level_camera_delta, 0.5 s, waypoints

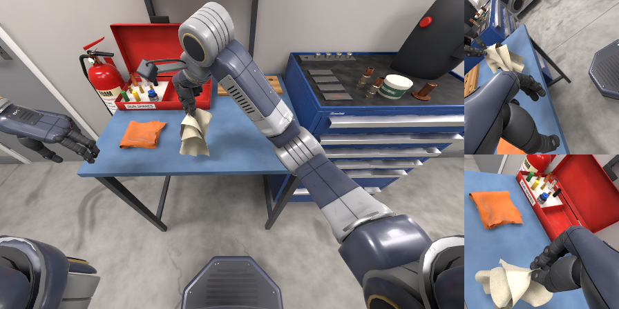R -119 305 398, -1 100 0, -58 -1 81, 0, tips 14 37 125, 23 47 125, 5 48 124, -10 43 56, -22 42 51. L -390 339 254, 0 100 0, -100 0 -8, 65, tips 15 -7 124, 24 -86 125, 7 -87 125, -10 -41 66, -21 -39 59. Base. Head 0 52. Camera 1340, 0 79 61, 100 0 0

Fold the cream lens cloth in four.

R476501483500536499500t504533485i495486494m500489493r500500500l501499501 L500500500500500500499t500499501i500500500m500501501r500500500l500500500
